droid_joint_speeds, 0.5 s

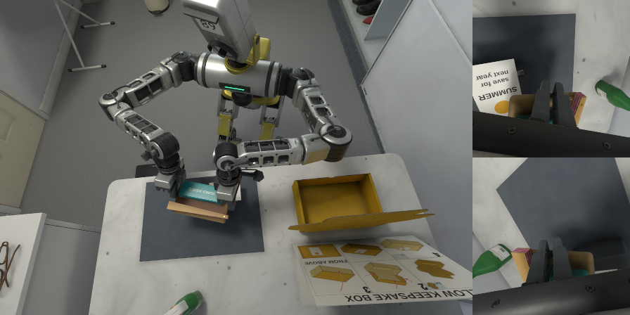R joints 103 29 -84 96 79 -93 -28, 522 -104 166, 41 -4 -91, -91 -7 -41, 7. L joints 109 27 -92 96 84 -91 -19, 511 95 165, 40 8 -91, 91 3 41, 6. Torso joints 222. Base. Camera 644 212 910, -36 -18 -91, -26 96 -8

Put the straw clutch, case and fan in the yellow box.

[0.23, -0.45, -0.09, 0.36, 0.27, -0.23, 1.20, 0.92, 0.02, 0.72, 0.12, 0.72, 0.11, 0.04, -0.38, 0.93, 0.000, 0.000, 0.000, 0.000]
